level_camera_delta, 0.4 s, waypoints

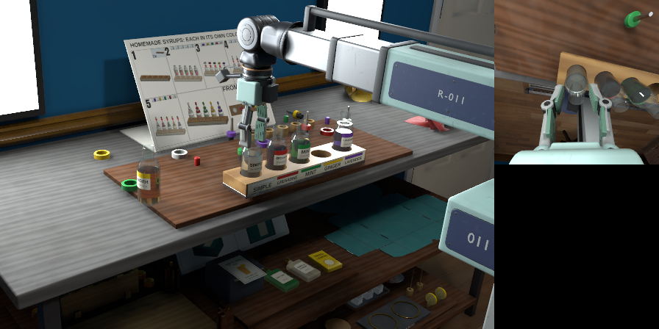R 36 455 1226, 0 100 0, 59 0 81, 44. Base. Camera 588, 2 39 92, 100 -5 0

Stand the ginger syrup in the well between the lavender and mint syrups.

R494467497500500500500 B500500500
